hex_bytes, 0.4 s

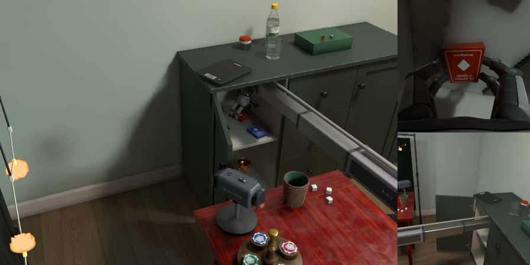R 213 1172 1934, -22 96 19, -67 0 -74, 61, tips 19 -38 146, 18 39 146, -18 39 146, -18 -38 146. Camera 1638, 0 56 83, 100 1 0

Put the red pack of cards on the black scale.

7DF89270588757393EA2E800800800800800800800800800800800800
